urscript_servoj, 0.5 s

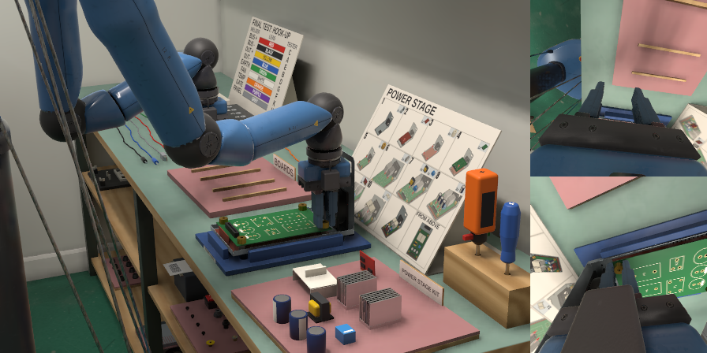R joints -21 19 74 0 -94 117, 521 -42 62, 0 0 -100, -100 9 0, 16. L joints 7 -8 122 0 -113 -97, 368 252 137, 0 0 -100, 100 0 0, 50. Torso joints 729. Base. Camera -138 -1462 704, 33 88 -33, 93 -36 -3
servoj([-0.3750, 0.3367, 1.2960, 0.0005, -1.6347, 2.0364]) # right
rq_move(212) # right
servoj([0.1236, -0.1450, 2.1214, -0.0009, -1.9774, -1.6939]) # left
rq_move(119) # left
set_torso([0.729])
set_base([0.000, 0.000, 0.0000])

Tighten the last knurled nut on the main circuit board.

servoj([-0.3752, 0.3372, 1.2945, 0.0004, -1.6340, 2.0387]) # right
rq_move(171) # right
set_base([0.000, 0.000, -0.0001])
